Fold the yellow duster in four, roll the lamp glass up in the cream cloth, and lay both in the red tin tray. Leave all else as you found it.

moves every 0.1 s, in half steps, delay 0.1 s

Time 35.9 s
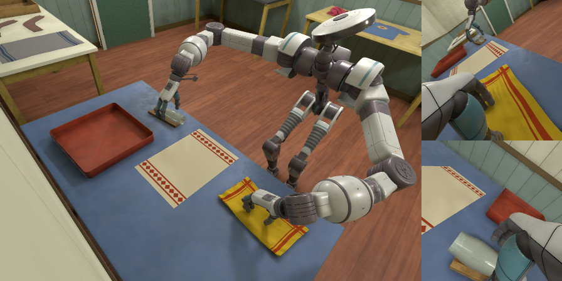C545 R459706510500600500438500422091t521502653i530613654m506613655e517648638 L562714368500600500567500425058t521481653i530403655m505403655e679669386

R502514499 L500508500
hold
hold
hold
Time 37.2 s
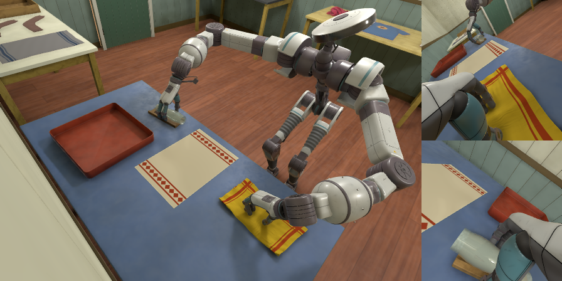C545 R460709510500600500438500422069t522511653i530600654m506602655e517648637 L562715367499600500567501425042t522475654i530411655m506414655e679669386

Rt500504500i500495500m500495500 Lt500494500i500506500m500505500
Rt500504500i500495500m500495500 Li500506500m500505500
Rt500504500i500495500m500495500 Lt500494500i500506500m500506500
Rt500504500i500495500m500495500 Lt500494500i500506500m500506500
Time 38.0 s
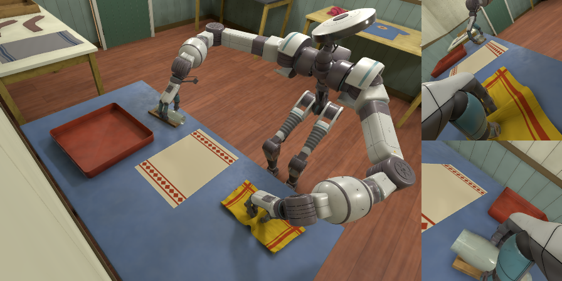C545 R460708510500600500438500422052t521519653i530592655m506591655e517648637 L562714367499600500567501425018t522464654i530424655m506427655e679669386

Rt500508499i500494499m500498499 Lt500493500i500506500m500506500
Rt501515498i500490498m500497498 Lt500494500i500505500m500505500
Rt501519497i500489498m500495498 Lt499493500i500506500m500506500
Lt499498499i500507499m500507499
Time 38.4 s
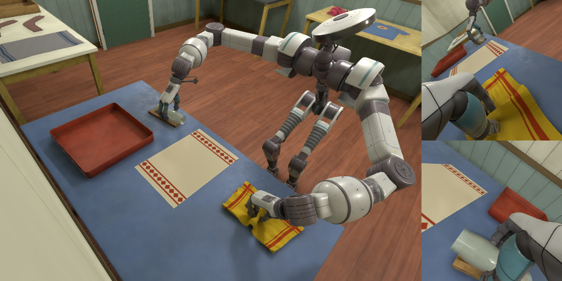C545 R460709510500600500438500422050t521520653i530590654m506590654e517648637 L562714367499600500567500425008t522460654i530430655m505432655e679669386

Rm500494499 Li500507499m500506499
Li500506499
Lt500494499i500502499m501502499
Lt501487497i500504498m501503498
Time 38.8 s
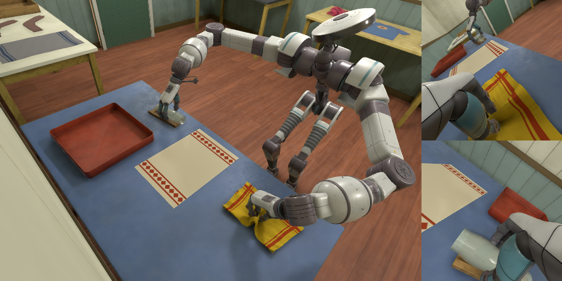C545 R460709510500600500438500422049t521520653i530591654m505590654e517648637 L562714367500600500567500425003t522460654i530436655m505438655e679669386

Lt501481494i499508496m501505497
Lt501480494i499510496m500506497
hold
hold
R500492500 L500506500
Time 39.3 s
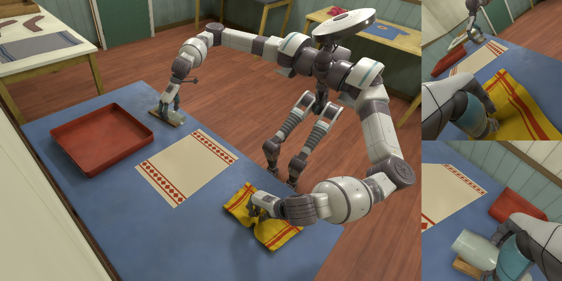C545 R460709510500600500438500422049t521520653i530591654m505590655e517648637 L562715367500600500567500425001t521458654i530436654m505437655e679669386

R500480500 L500504500i500510496
R498464501 L501502502
R499452498 L501500502t502481494
R499444498 L502496501m501507497
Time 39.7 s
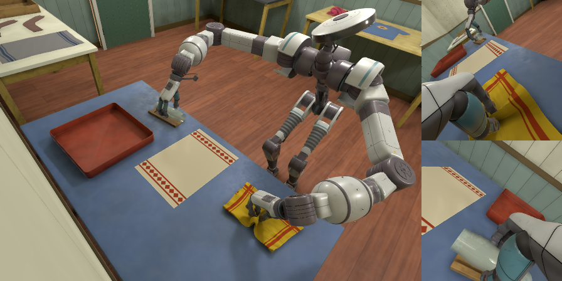C545 R460703510500600500438500422049t521520653i530591654m505590655e517648638 L562714367500600500567500425000t521457654i530436654m505437655e679669386

R499446498 L502492499
R500458500 L500480500
R500476500 L500468500
R500488500 L500456500
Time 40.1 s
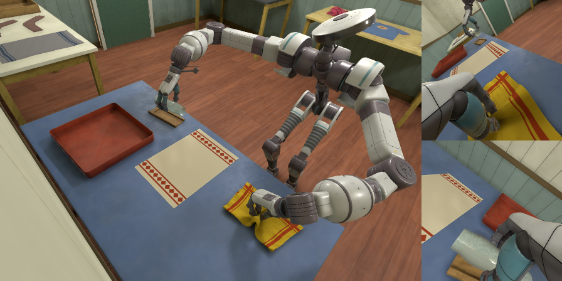C545 R460693510500600500438500422049t521520653i530591654m505590655e517647637 L562711367500600500567500425000t522457654i530436654m505438655e679669386

L500450500
L500460500e499478496
L500474500e499482498
R500498500 L500488500
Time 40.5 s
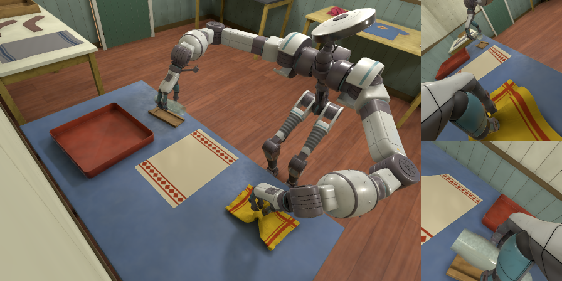C545 R460693510500600500438500422049t521520653i530591654m505590655e517646637 L562702367500600500567500425000t522457654i530436654m505438655e679665385

hold
hold
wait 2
R500498500 L500498500
R499488496501502502500 L500488500
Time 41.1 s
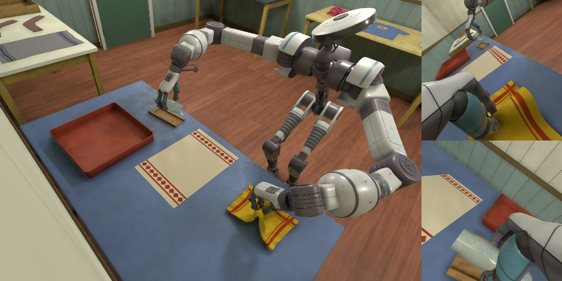C545 R460692510500600500438500422049t521520653i530591654m505590655e517646637 L562702367500600500567500425000t522457654i530436654m505438655e678664385

R497480490 L500474500
R490474474500504500500 L502452499
R484474457500508500500 L504432499
R478482444500510500500e470496444 L507418494496498495500e497454497
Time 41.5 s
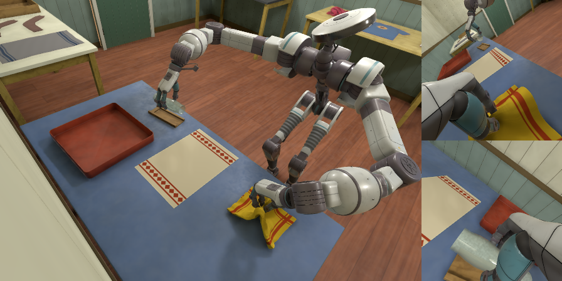C545 R459689507500600500436500423049t521520653i530591654m505590655e515646634 L562696367500600500567500425000t522457654i530436654m505438655e678661385

R477490440500512500500e470494440 L511418488491494492500e494442493
R481494454500510500500 L508430491488494489500
R489496470501506502500 L499452502485494485500
R494498485 L479488522485494483500
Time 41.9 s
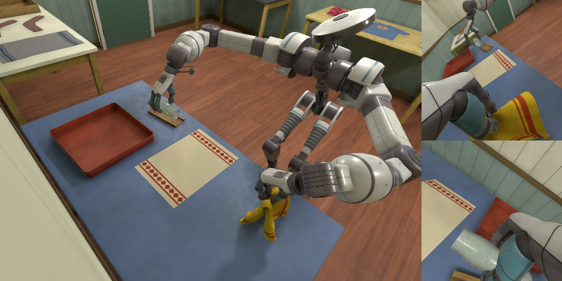C545 R454686496501600500430500428049t521520653i530591654m505590655e510645622 L565679365505600495569493428000t522457654i530436654m505438655e677651384

L463516539485498485500
L455538546486500487500
L453542547486500487500i499510496e453498511
L455544546486500487500e454498513
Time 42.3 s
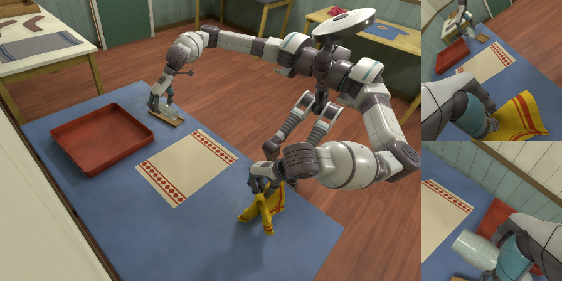C545 R453686494500600500430500429049t521520653i530591654m505590655e509646620 L558681372516597484569477431000t522457654i530436654m505438655e669648385

L457542546488500489500e452500514
L460542543489500491500
L461542538489500491500
L463540538489500491500
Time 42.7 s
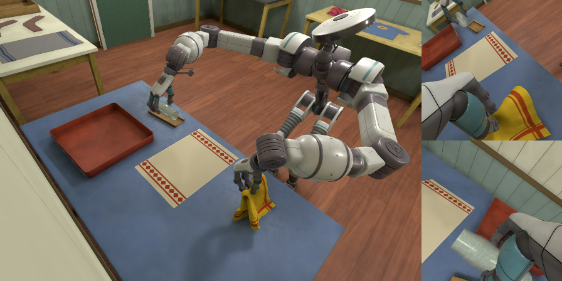C545 R453686494500600500430500429049t521520653i530591654m505590655e509646620 L550689380524594476567466433000t522457654i530436654m505438655e658648388

L466540535491500490500
L469538532491500492500
L471540531492500494500
L471538531492500494500e461504517
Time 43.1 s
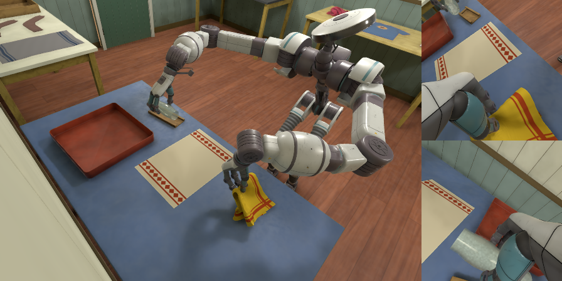C545 R453686494500600500430500429049t521520653i530591654m505590655e509646621 L542699388532589469563455437000t522457654i530436654m505438655e648650392

L471538529492500494500e462504519
L471536529492502494500e462506521
L474534526494500493500
L482526518496500495500
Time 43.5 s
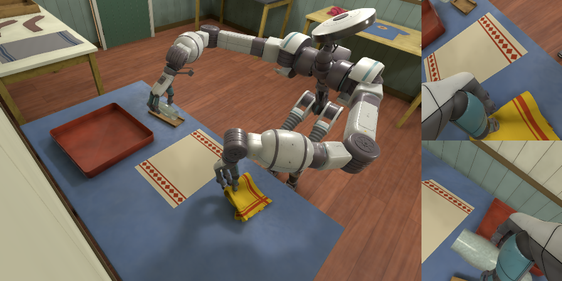C545 R453686494500600500430500429049t521520653i530591654m505590655e509645621 L536707394536586463560448439000t522457654i530436654m505438655e640652397

L489516512498500499500
L495506505498500501500
hold
hold
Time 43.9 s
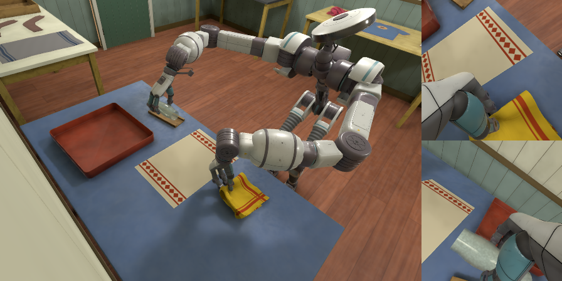C545 R453686494500600500430500429049t521520653i530591654m505590655e509645621 L533711397539584462559446441000t522457654i530436654m505438655e636653399

L500500500
hold
Lt501482494i499508496m501505497
Lt501494497i500497499m501494499
L499498502t500509499i500486500m500485500
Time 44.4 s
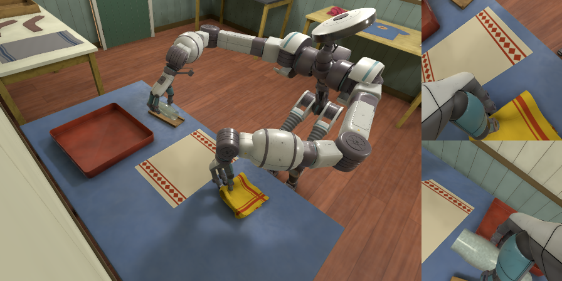C545 R453686494500600500430500429049t521520653i530591654m505590655e509645621 L533711397538584461559446441000t521457653i530436654m505437655e636653399

L495498505t500517500i500482501m500480500
L493498506t499519501i500478501m500485499
L495498505t500510501m500486500
L493494506i500493500
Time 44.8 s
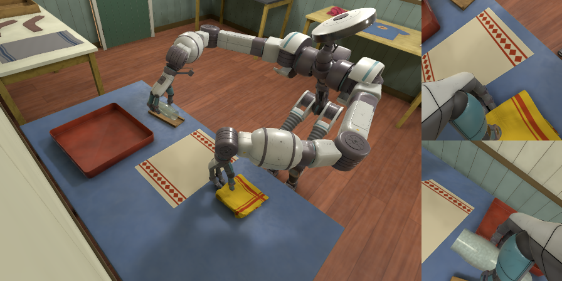C545 R453686494500600500430500429049t521520653i530591654m505590655e509645621 L532711398538584461559446441036t521472653i530414655m506417654e635653400

L491486511502500501500
L487478514505500505500
L484472517506500507500
L481468522506498507500
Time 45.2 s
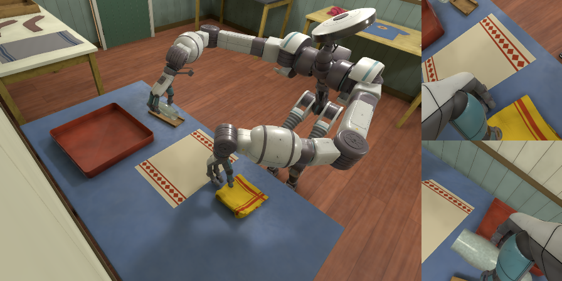C545 R453686494500600500430500429049t521520653i530591654m505590655e509645621 L529707400537586464561448439043t521474654i530410655m505410654e633652400

L482470526504492507500
L486478531505486509500e505492496
L489484536503476510500e510494493
L492488538501470510500e512496490
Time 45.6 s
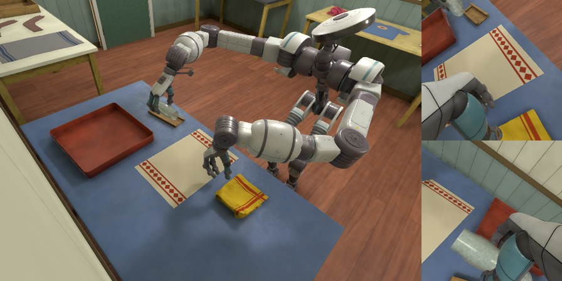C545 R453686494500600500430500429049t521520653i530591654m505590655e509645621 L526702406534588468566453442043t521474654i530410655m505410654e633651400

L493492540501466510500
L493494541501464510500
L493494541501466510500
L495494541501466510500
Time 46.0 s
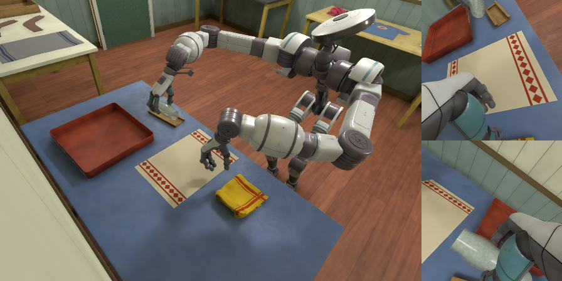C545 R453686494500600500430500429049t521520653i530591654m505590655e509646621 L524700416534591478584460463043t521474654i530410655m505410654e635650399

L495494541501464510500
L496496543501464510500
L496494543501466510500e507494496
L493494541501466510500
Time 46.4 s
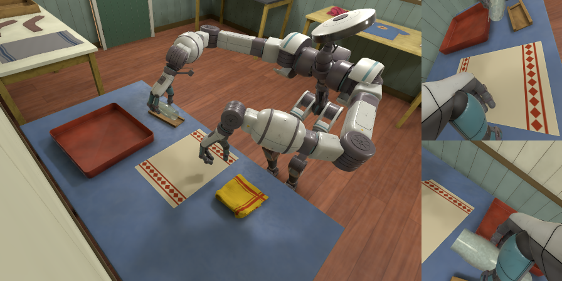C545 R453686494500600500430500429049t521520653i530591654m505590655e509646621 L523699425533593486592465484043t521474654i530410655m505410654e637651398

L493494541501466510500
L496496543501466510500
L496496543501464510500
L496494543501464510500
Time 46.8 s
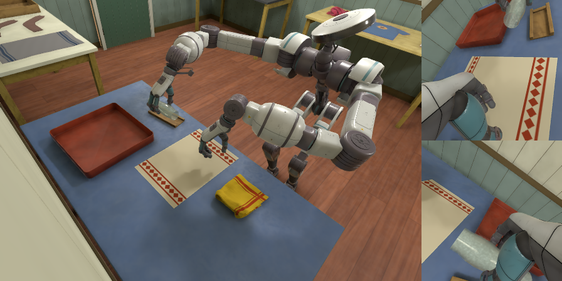C545 R453686494500600500430500429049t521520653i530591654m505590655e509646621 L521698435527596495596474512043t521474654i530410655m505410654e637650398

Rt501517498i500489498m501493498 L496494543501466510500e488494508
L496494543500466508500e482492511
L496494543500464508500e480496512
L496496545501464510500e479500512
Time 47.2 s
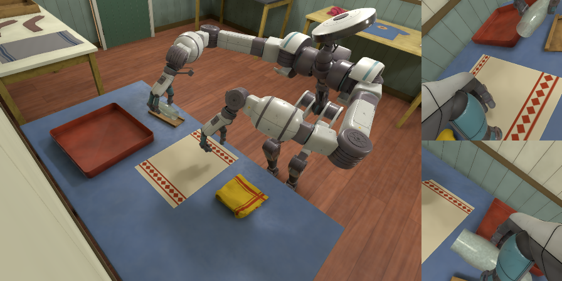C545 R453686494500600500430500429049t521520653i530590654m506590654e509645621 L519697445520598502591480538043t521474654i530410655m505410654e635649399

L496496543501466510500e477500515
L496494543500466508500
L496496543500468508500
L496498537500472506500
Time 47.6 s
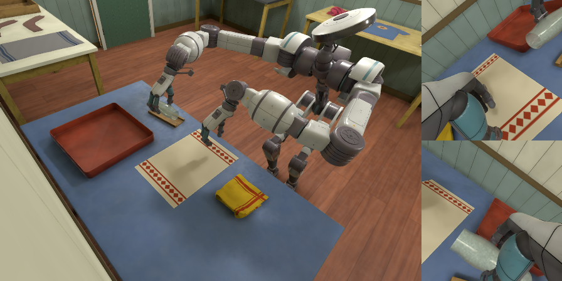C545 R453686494500600500430500429049t521520653i530590654m506590654e509645621 L518696454512599506579487560043t521474654i530410655m505410654e630650402

L497498526499480504500
L500498515499488502500
L500498506
hold
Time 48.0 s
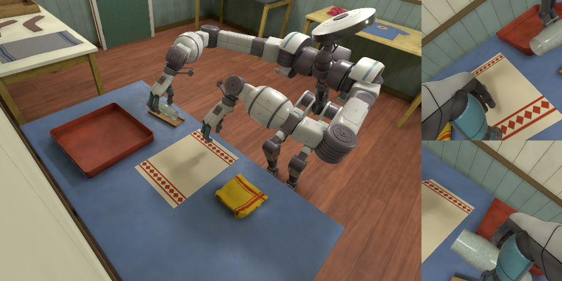C545 R453686494500600500430500429049t521520653i530590654m506590654e509645621 L517695459508599507570490570043t521474654i530410655m505410654e625650406

L500500500500500500500
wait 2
L501506498
L502514499
L502528499e505512496
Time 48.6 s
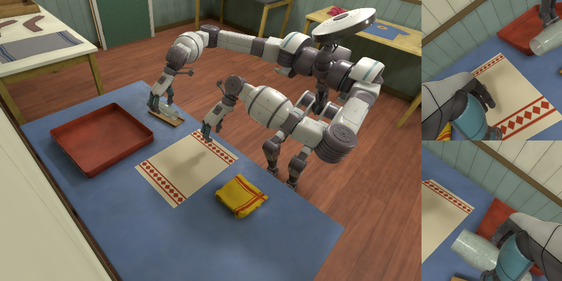C545 R453686494500600500430500429049t521520653i530590654m506590654e509645621 L517696459508599507570490571043t521474654i530410655m505410654e625651406

L500540500e502516499
L500548500e504524499
L502550499e506526498
L502548499e506526498
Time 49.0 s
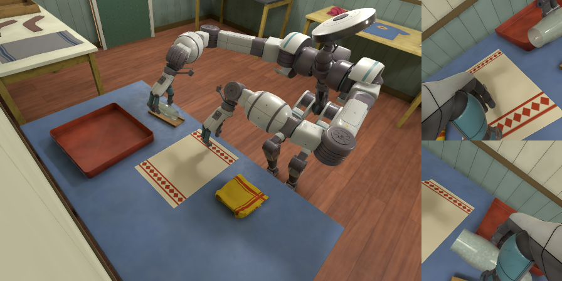C545 R453686494500600500430500429049t521520653i530590654m506590654e509646621 L517704459508599507570490570043t521474654i530410655m505410654e625654406

L502540499e502522501
L500530500e506516498
L500522500
L501514502
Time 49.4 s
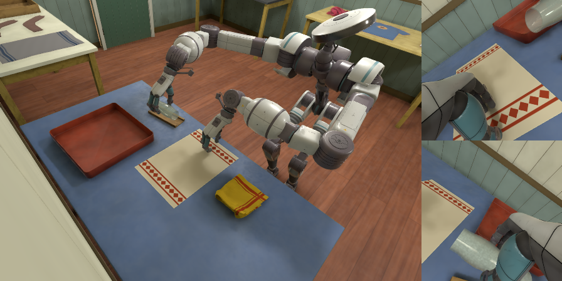C545 R453686494500600500430500429049t521520653i530590654m506590654e509646621 L518712459508599507570490570043t521474654i530410655m505410654e626659406

L501508502
hold
R500500500
hold
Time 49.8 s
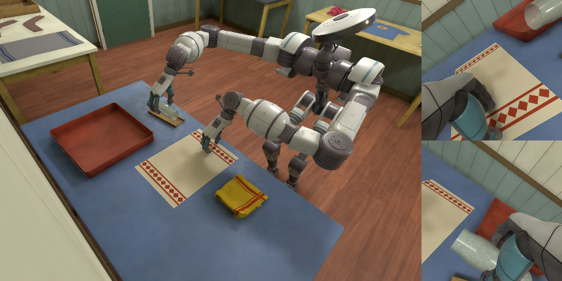C545 R454686494500600500430500429049t521520653i530590654m506590654e509646621 L518714459507600507570490571043t521474654i530411655m505410654e626660406

hold
L503504503
L509504508
L515504515
Rt502517498i499489498 L521504521
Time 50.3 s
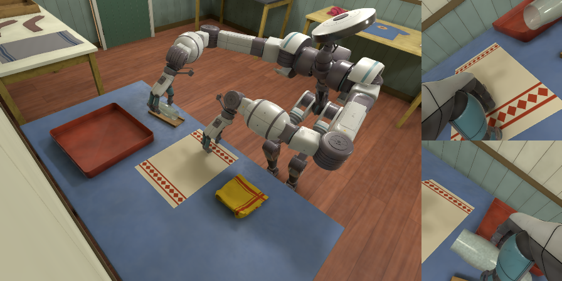C545 R453686494500600500430500429049t521520653i530590654m506590654e509646621 L519714460507600507570490571043t521474654i530410655m505410654e627660406

L526504524
L526504526e503500497
L526504526e500500500
L526504526e502502499
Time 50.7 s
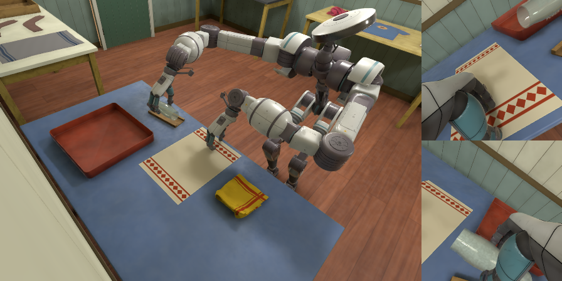C545 R454686494500600500430500429049t522520653i529590654m506590654e509646621 L524714465506600507570491571043t521474654i530410655m505410654e627660405

L526504526e502504499
L526504526e500504500
L523504523i500502500e500504500
L520502519
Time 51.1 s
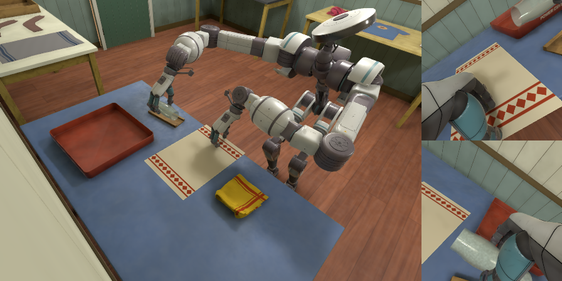C545 R454686494500600500430500429049t522520653i529590654m506590654e509646621 L529714470506600507570491571043t521474654i530410655m505410654e628661405

L512492513
L508482506
L510468497499500502500
L518462489495500505500i500499500
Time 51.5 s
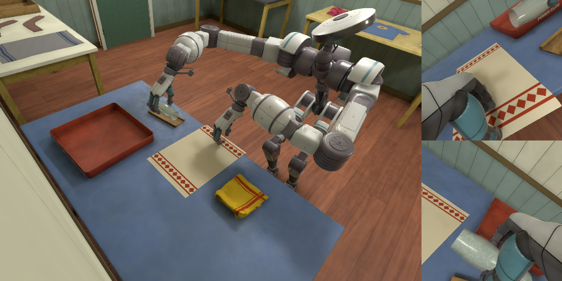C545 R453686494500600500430500429049t522520653i529590654m506590654e509646621 L531711472507600507570490570042t521474654i530411655m505410654e627660405

L534468474489500512500e532474474
L552476462482500518500e552474462
L566484454477500521500e567482456
L571488449476500524500e572486459
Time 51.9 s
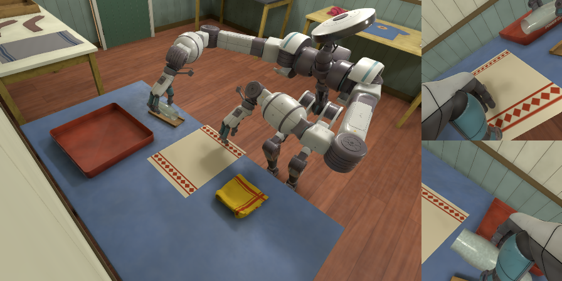C545 R453686494500600500430500429049t522520653i529590654m506590654e509646621 L539705466496600496571505571043t522474654i530411655m505410654e634656400

L571492449476500524500e573488463
L564492453477500521500e568492468
L546494466483500515500e552496477
L529498479488500510500e530496487
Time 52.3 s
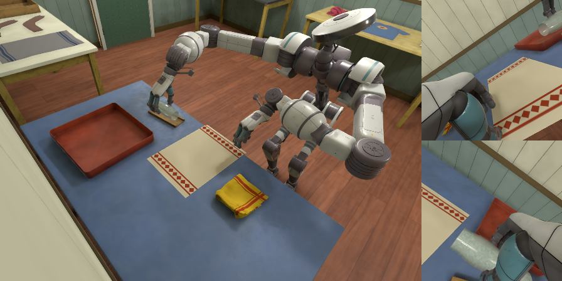C545 R454686494500600500430500429049t522520653i529590654m506590654e509646621 L553702455479595479568530567043t522474654i530410655m505410654e650653392

L514500490
L503500497
Rt500517497i500489498m500494498
hold
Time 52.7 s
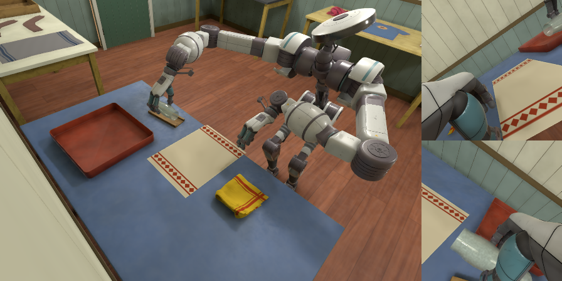C545 R453686494500600500430500429049t522520653i529590654m506590654e509646621 L556702452476594476567534566043t522474654i530410655m505410654e655653390

R504498499
R512500490
R525504478
R548508457
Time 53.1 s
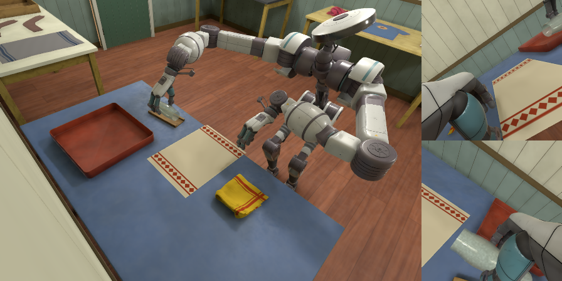C545 R455686492500600500430500429049t522520653i529590654m506590654e509646620 L556702453476594476567534566043t522474654i530410655m505410654e655653390

R567510442
R578510432500502500500e486502456
R582512429e483498449
R582512429e483500447
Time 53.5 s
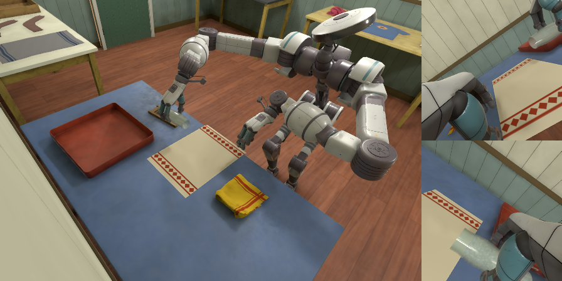C545 R470689480500600500429500430049t522520653i529590654m506590654e506647613 L556702452476594476567534566043t522474654i530410655m505410654e655652390

R582514431e483504440
R582510429
R584512428
R584512428
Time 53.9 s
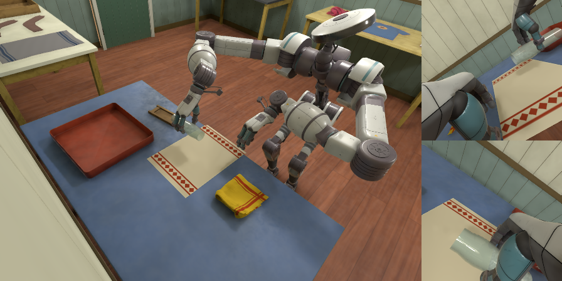C545 R488692464500600500429500430049t522520653i529590654m506590654e503647600 L556702452476594476567534566043t522474654i530410655m505410654e654653390

R580512431500502500500e490504422
R570522441e493504431
R555530451e496512443
R533544470e498520465
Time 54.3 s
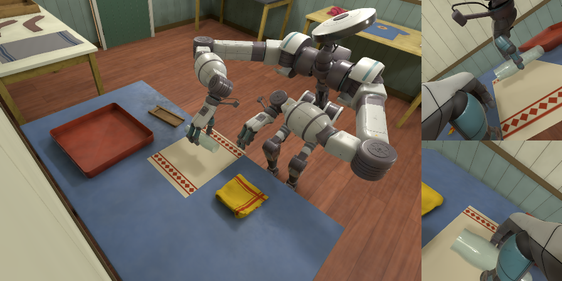C545 R504696450500600500428500430049t522520653i529590654m506590654e501649584 L556702452476594476567534566043t522474654i530410655m505410654e654653390

R515552487e501522487
R506550498e501520498
R502538499
R500524500
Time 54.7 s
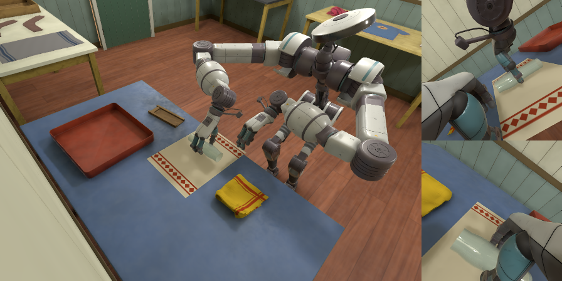C545 R508707447500600500428500430049t522520653i529590654m506590654e501654579 L556702453476594476567534566043t522474654i530410655m505410654e654653390

R500512500
R499504502
R501502502
R500500500
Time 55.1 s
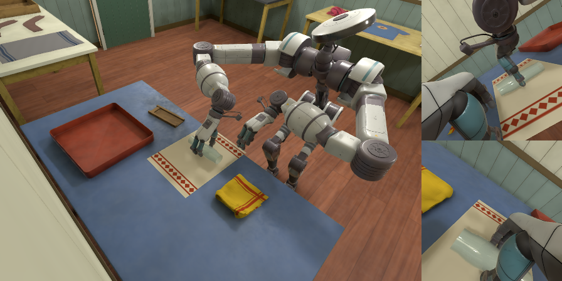C545 R508709447500600500428500430049t522520653i529590654m506590654e501655579 L556702452476594476567534566043t522474654i530410655m505410654e654653390

hold
Rt500513498i500492499m500495499
R500500500t500504500i500497500m500498500
Rt500499500i500501500m500501500
hold
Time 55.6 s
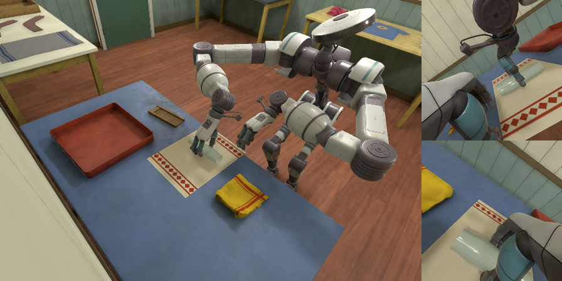C545 R508710447500600500428500430051t522519653i529591655m506590655e501656579 L556702452476594476567534566043t522474654i530410655m505410654e654653390

Ri500501500m500501500
Rt500499500i500501500m500501500
Rt500497500i500503500m500503500
Rt500494500i500508500m500509500
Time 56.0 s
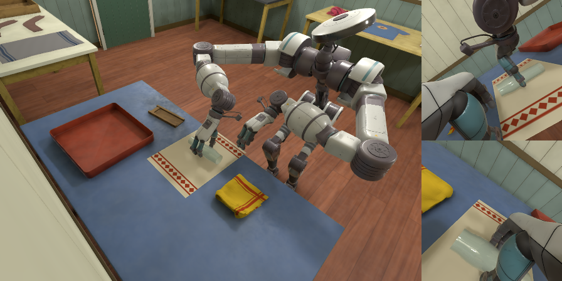C545 R508709447500600500428500430054t522517653i530593655m506592655e501656579 L556702452476594476567534566043t522474654i530410655m505410654e654653390

Rt500492500i500510500m500512500
Ri500510500m500511500
Rt500497500
hold
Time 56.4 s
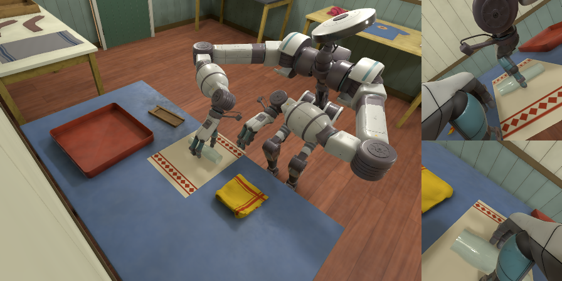C545 R508709447500600500428500430074t521510653i530604655m506604655e501656579 L556702452476594476567534566043t522474654i530410655m505410654e654653390

hold
hold
R500502500
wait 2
R500498500
R500494500
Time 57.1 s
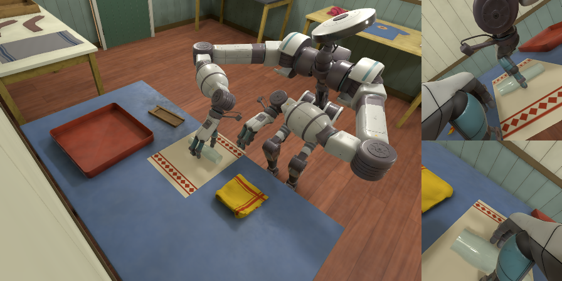C545 R508710447500600500428500430075t521510653i530605655m506606655e501656579 L556702452476594476567534566043t522474654i530410655m505410654e654653390

R500482500
R500470500
R500456500
R501448504e499474502
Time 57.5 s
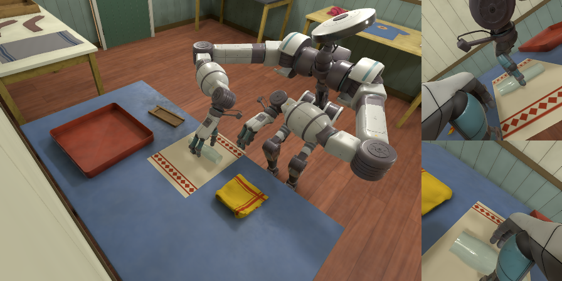C545 R508707447500600500428500430075t521510653i530605655m506606655e501654579 L556702452476594476567534566043t522474654i530410655m505410654e654653390

R500452521499500502500e500474521
R501464539495500505500e502484543
R500478565491500507500e507494575
R500490587490500509500e513500604
